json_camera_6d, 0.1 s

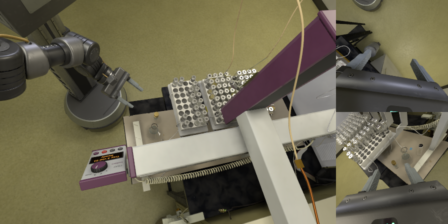R -134 -61 721, 67 51 55, -46 86 -23, 69. L 164 -654 798, -12 36 92, 54 -76 37, 110. Camera 1769, 12 -36 -92
{"right": {"position": [-0.134, -0.061, 0.721], "rotation": [0.585, 0.102, -0.805, -0.462, 0.857, -0.227], "gripper": 0.069}, "left": {"position": [0.164, -0.654, 0.798], "rotation": [-0.834, -0.542, 0.100, 0.537, -0.759, 0.368], "gripper": 0.110}}

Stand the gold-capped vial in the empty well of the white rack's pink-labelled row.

{"right": {"position": [-0.115, -0.044, 0.753], "rotation": [0.613, -0.051, -0.788, -0.369, 0.864, -0.343], "gripper": 0.069}, "left": {"position": [0.164, -0.653, 0.798], "rotation": [-0.834, -0.542, 0.100, 0.537, -0.759, 0.368], "gripper": 0.110}}
